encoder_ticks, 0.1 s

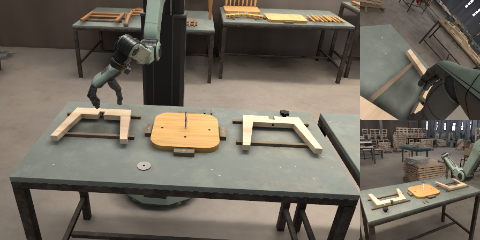R joints 5 22 95 -33 -109 59, 605 -138 124, -11 9 -99, 20 -97 -11, 72, tips 19 10 149, 27 102 150, 5 102 150, -16 103 145. Torso joints 677. Base. Camera 1842 265 753, -87 -7 -49, -9 100 2
2103,2298,3123,1677,812,2718,72,19,10,149,27,102,150,5,102,150,-16,103,145,677,0,0,2048

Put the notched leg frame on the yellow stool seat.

2169,2322,3058,1670,829,2767,73,20,11,149,27,102,150,5,102,150,-16,102,145,677,0,0,2048
